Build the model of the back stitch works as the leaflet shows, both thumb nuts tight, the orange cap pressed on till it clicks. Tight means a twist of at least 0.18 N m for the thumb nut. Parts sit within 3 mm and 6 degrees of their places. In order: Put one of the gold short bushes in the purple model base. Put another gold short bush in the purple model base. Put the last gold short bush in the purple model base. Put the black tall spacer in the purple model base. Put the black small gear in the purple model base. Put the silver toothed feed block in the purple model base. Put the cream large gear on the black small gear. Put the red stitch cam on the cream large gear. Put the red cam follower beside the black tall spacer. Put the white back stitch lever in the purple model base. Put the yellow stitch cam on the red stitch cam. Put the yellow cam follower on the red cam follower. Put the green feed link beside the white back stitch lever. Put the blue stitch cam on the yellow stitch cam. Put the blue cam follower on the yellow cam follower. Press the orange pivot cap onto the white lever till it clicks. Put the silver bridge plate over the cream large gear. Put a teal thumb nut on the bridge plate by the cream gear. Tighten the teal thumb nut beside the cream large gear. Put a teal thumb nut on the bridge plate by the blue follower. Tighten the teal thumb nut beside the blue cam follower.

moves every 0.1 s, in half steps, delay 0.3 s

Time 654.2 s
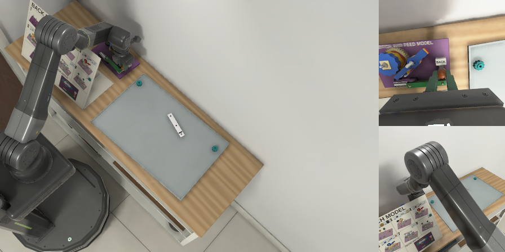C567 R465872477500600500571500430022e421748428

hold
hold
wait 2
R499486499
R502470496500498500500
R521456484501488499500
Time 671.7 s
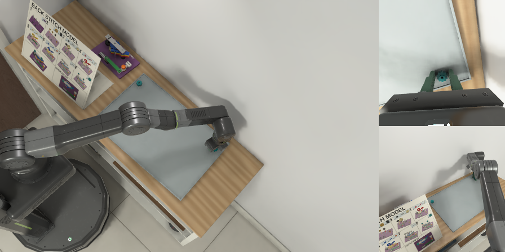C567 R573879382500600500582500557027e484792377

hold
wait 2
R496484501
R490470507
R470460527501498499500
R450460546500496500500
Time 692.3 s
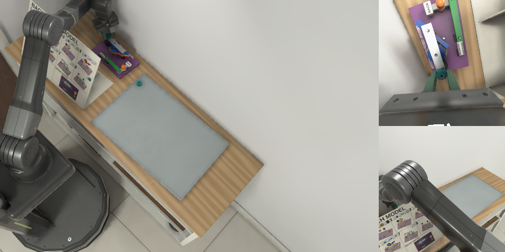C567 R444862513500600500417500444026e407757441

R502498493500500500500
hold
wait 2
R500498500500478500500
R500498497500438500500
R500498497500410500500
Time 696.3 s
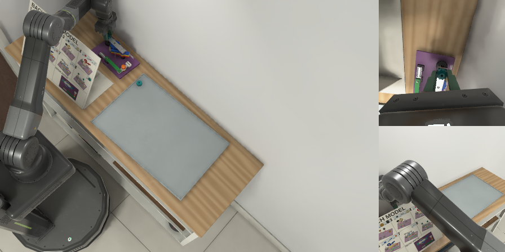C567 R445862512500600500554500584026e407757441

R499498496500600500500
R500498497500600500500
R502498496500600500500
R502498496500600500500
R502498496500600500500
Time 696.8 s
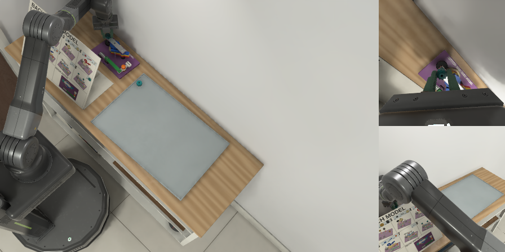C567 R444862512500600500600500506026e407757441

R502498496500600500500
R502498496500600500500
R502498496500600500500
R502498496500600500500
R503498494500600500500
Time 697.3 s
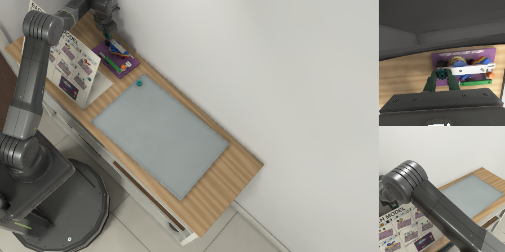C567 R444862512500600500564500423026e407757441

R503498494500600500500
R503498494500600500500
R502498493500600500500
R502498493500600500500
R502498493500578500500
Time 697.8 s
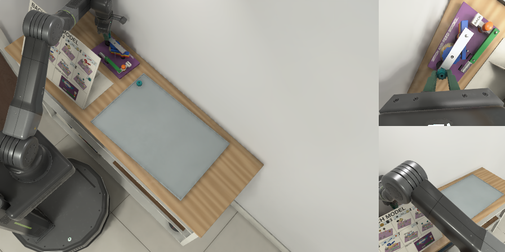C567 R444862512500600500475500403026e407757441

R502498493500538500500
hold
hold
R502498493499500499511
hold
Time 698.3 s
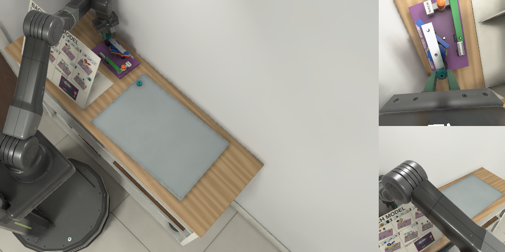C567 R444862513499600500417500444026e407757441

hold
hold
hold
hold
R500498497500492500500
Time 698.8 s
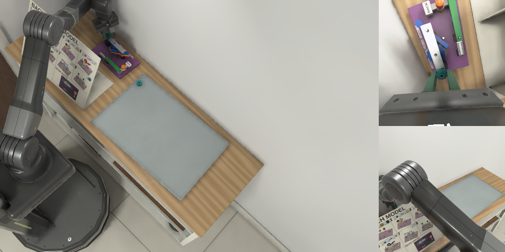C567 R444862512500600500416500445033e407757441

R500498497500458500500
R500498497501420499500
R500498497503402500500
R500496497500400500500
R500496497500402500500
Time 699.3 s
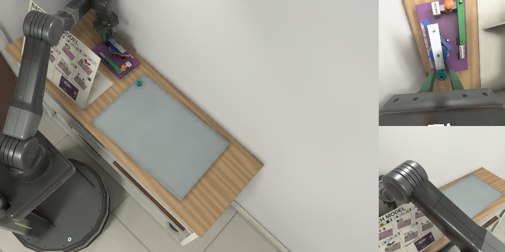C567 R445862512500600500430500428037e407757441

R499498499500400500500
R500498497500400500500
R500498497500400500500
R500498497500400500500
R501498499500400500500
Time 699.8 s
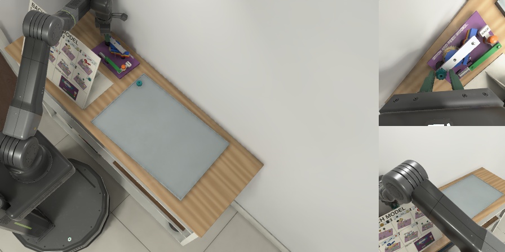C567 R444862512500600500517500401037e407757441

R500498497500400500500
R500498497500400500500
R500498497500400500500
R500498497500400500500
R500498497500402500500
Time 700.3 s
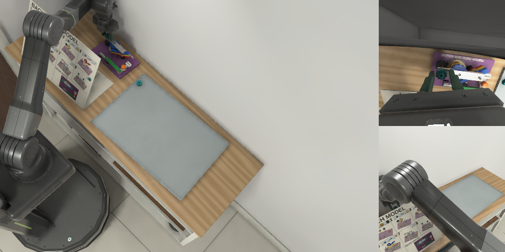C567 R444862512500600500590500456037e407757441

R500498497500402500500
R500498497500400500500
R500498497500400500500
R499498499500400500500
R499498499500406500500
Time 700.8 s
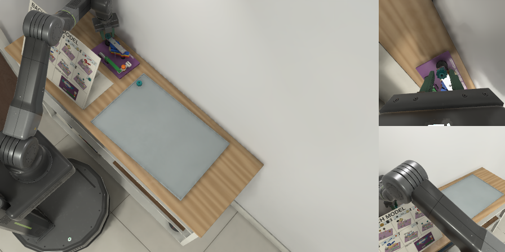C567 R444862512500600500589500546037e407757441

R500498497501442501500
R502498496501480501500
hold
R500498497501500499464
hold
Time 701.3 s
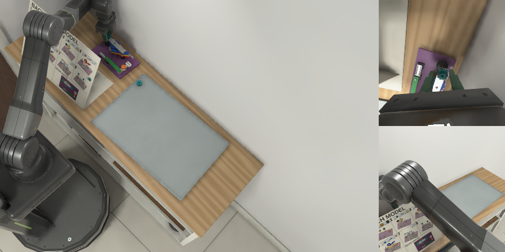C567 R444862512499600500535500594037e407757441

hold
hold
hold
hold
R499498496499508501500
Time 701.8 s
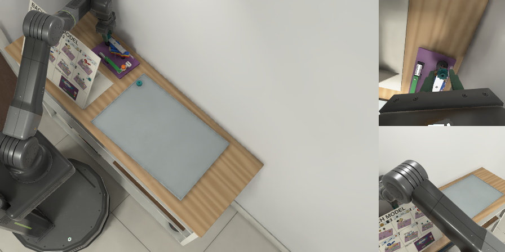C567 R444862512500600500535500594028e407757441

R499498496499542501500
R499498496500580500500
R499498496500596500500
R499498496499600501500
R499498496499600501500
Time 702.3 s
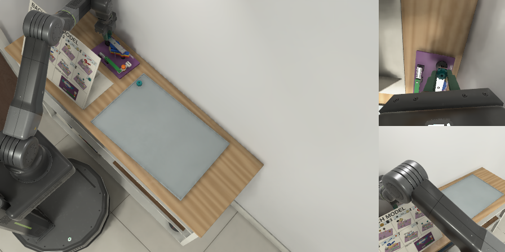C567 R445862512500600500554500584026e407757441

R500498497499600501500
R500498497499600501500
R500498497500600500500
R500498497500600500500
R502498496500600500500
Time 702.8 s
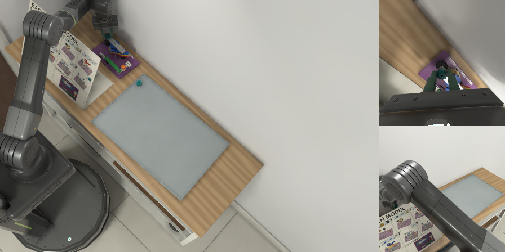C567 R444862512500600500600500506026e407757441

R502498496500600500500
R502498496500600500500
R502498496501600501500
R502498496501600501500
R502498496500600500500
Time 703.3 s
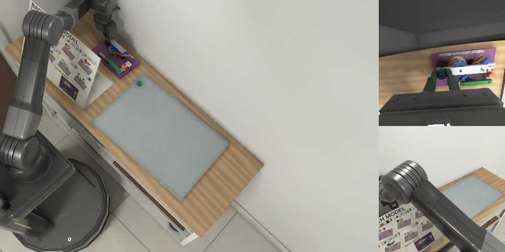C567 R444862512500600500564500423026e407757441

R503498494500600500500
R503498494500600500500
R503498494500600500500
R503498494500600500500
R503498494500594500500
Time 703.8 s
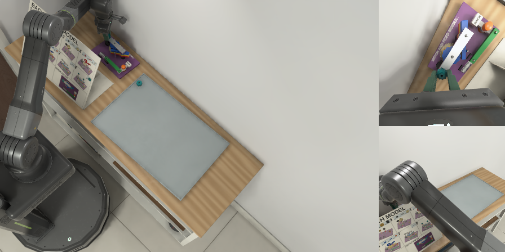C567 R444862512500600500475500403026e407757441

R502498493500558500500
R502498493500520500500
hold
hold
R502498493500500500511
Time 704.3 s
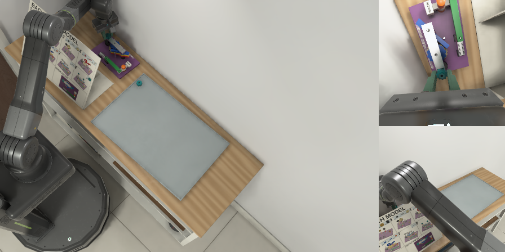C567 R444862513500600500417500444026e407757441

hold
hold
hold
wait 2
R500498497501476499500
R500498497501436499500
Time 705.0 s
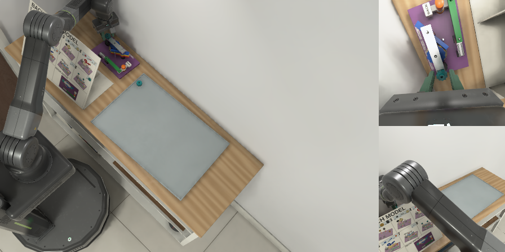C567 R445862512500600500416500445037e407757441

R500496497500410500500
R499498499500402500500
R500498497500400500500
R500498497500400500500
R500498497500400500500
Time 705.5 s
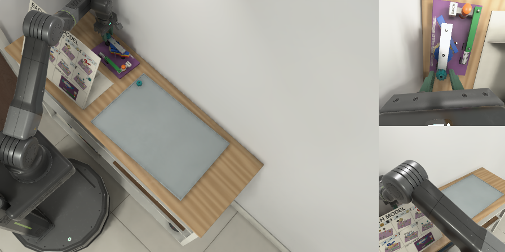C567 R444862512500600500453500412037e407757441

R500498497500400500500
R500498497500400500500
R500498497500400500500
R500498497500400500500
R500498497500400500500
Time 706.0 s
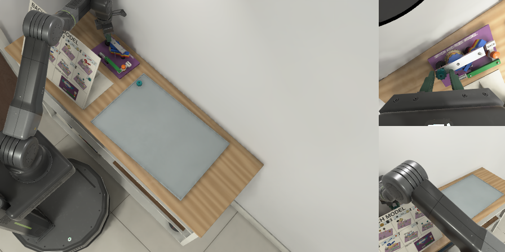C567 R444862512500600500544500410037e407757441

R500498497500402500500
R500498497500402500500
R500498497500400500500
R500498497500400500500
R500498497500400500500
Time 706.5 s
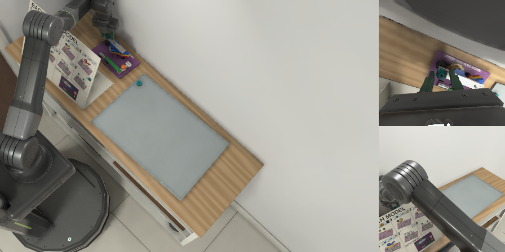C567 R444862512500600500598500482037e407757441

R500498497500400500500
R499498499500400500500
R499498499501400501500
R500498497501422501500
R502496496500464500500
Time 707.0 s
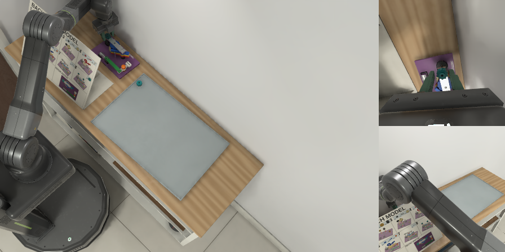C567 R444862512500600500572500569037e407757441

hold
R499498499501500499500
R500498497501500499464
R500498497
hold
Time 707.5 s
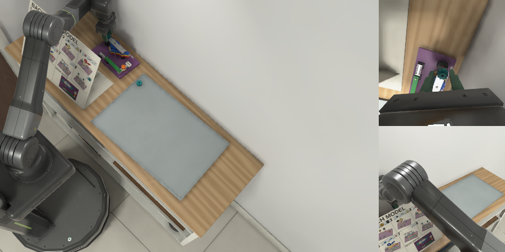C567 R444862512500600500535500594037e407757441

hold
hold
hold
R500498494499522501500
R500498494499562501500
R500498494499590501500
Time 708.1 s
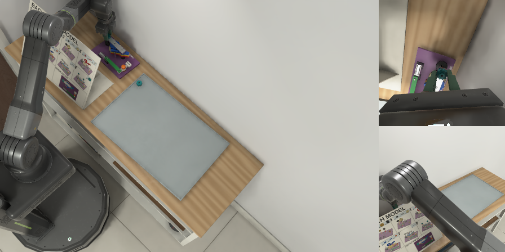C567 R444862512500600500535500594026e407757441

R499498496499600501500
R499498496500602500500
R499498496500602500500
R500498494501600501500
R502498496501600501500
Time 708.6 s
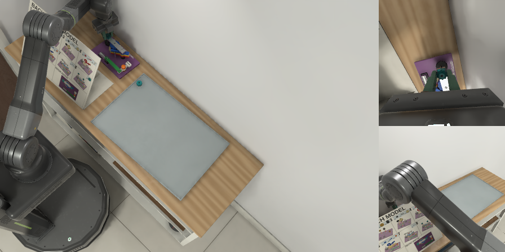C567 R444862512500600500586500551026e407757441

R502498496500600500500
R502498496499600501500
R502498496499600501500
R502498496500600500500
R502498496500600500500
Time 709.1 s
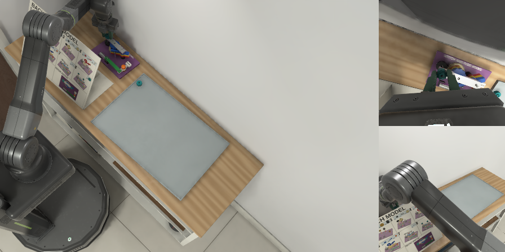C567 R444862512500600500592500460026e407757441

R502498496500600500500
R502498496500600500500
R502498496500600500500
R503498494500600500500
R503498494500600500500
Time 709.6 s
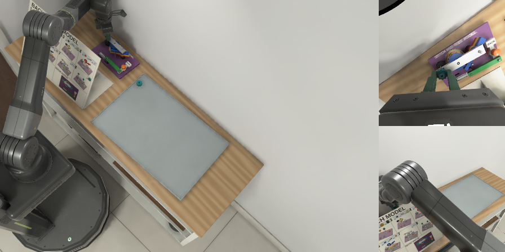C567 R444862512500600500522500402026e407757441

R502498493500600500500
R502498493500600500500
R502498493500578500500
R502498493500538500500
hold
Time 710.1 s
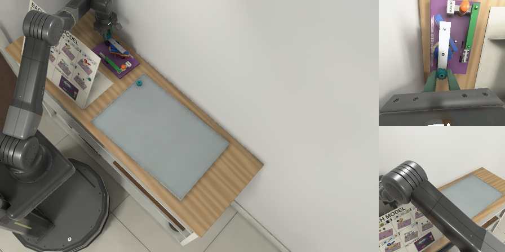C567 R444862512500600500434500425026e407757441

hold
R502498493500500500511
hold
hold
hold
R499498499501492499500
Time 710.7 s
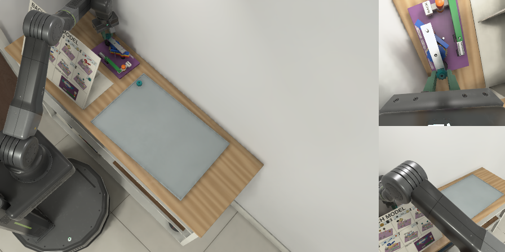C567 R444862512500600500417500445026e407757441

R499498499501458499500
R500498497500420500500
R501498499500404500500
R501498499500400500500
R500498497500400500500
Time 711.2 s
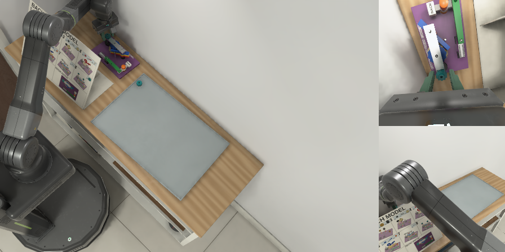C567 R444862512500600500425500434037e407757441

R500498497500400500500
R500498497500400500500
R500498497500400500500
R500498497500400500500
R500498497500400500500
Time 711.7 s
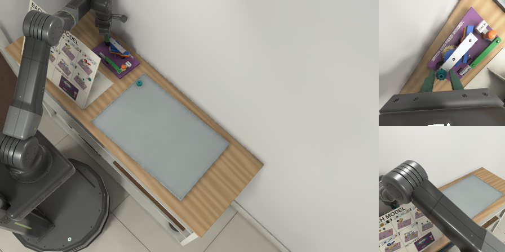C567 R444862512500600500508500400037e407757441

R500498497500400500500
R500498497500400500500
R500498497500402500500
R500498497500402500500
R499498499500400500500
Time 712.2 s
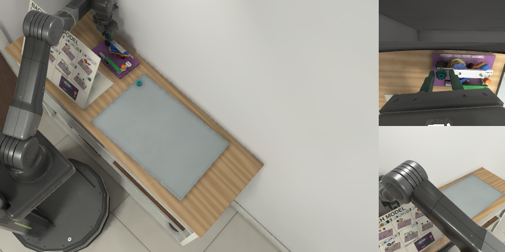C567 R444863512500600500585500448037e407757441

R499498499500400500500
R500498497500400500500
R500498497500400500500
R500498497500400500500
R500498497500406500500
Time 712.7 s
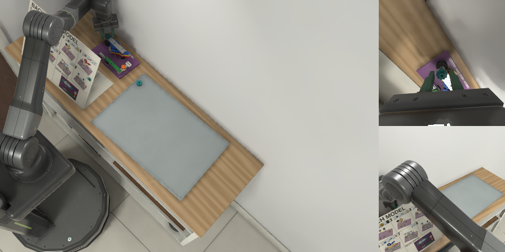C567 R444863512500600500593500538037e407757441

R500498497501442501500
R500498497501480501500
hold
R500496497501500499464
hold
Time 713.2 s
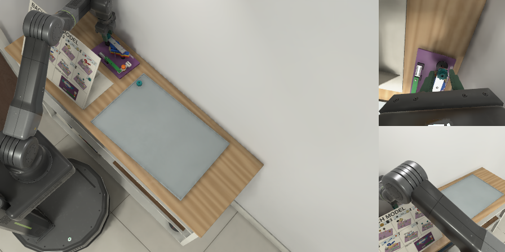C567 R444863512500600500536500593037e407757441

hold
hold
hold
hold
R499498496499508501500
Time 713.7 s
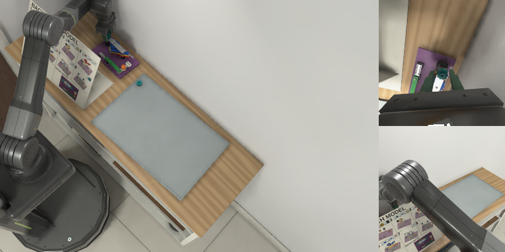C567 R444862512500600500535500594033e407757441

R499498496499546501500
R499500496500584500500
R499500496500602500500
R499500496499606501500
R499500496499608501500
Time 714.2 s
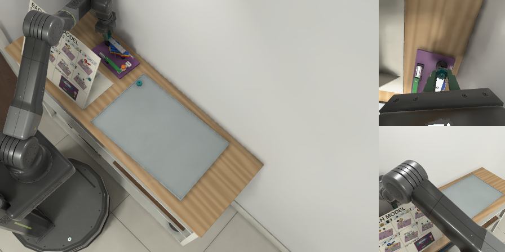C567 R444862512500600500548500588026e407757441

R500500497500606500500
R500500497499606501500
R502498496499606501500
R502498496500606500500
R502500496500606500500
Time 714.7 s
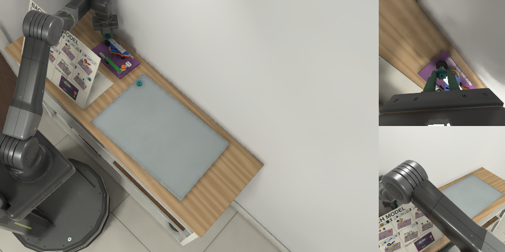C567 R444862512500600500600500509026e407757441

R502498496500606500500
R502498496500606500500
R502498496500608500500
R502498496500608500500
R502498496500606500500
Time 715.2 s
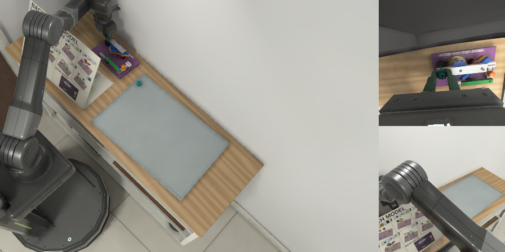C567 R444862512500600500562500421026e407757441

R502498496500606500500
R503498494500608500500
R502498493500602500500
R500498494500566500500
hold
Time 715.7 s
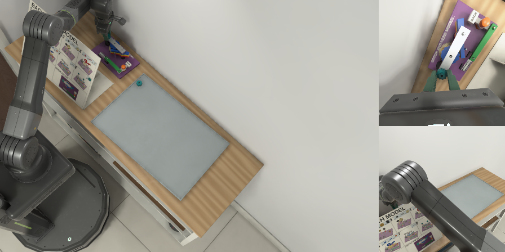C567 R444862512500600500468500405026e407757441

hold
hold
R500498497500502500510
hold
R500498497500500500500
hold
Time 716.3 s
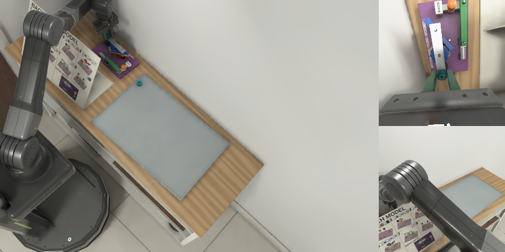C567 R444862512500600500427500431027e407757441

hold
hold
R499498499500454500500
R497498500500416500464
R499498499500438500500
R500498497500478500500
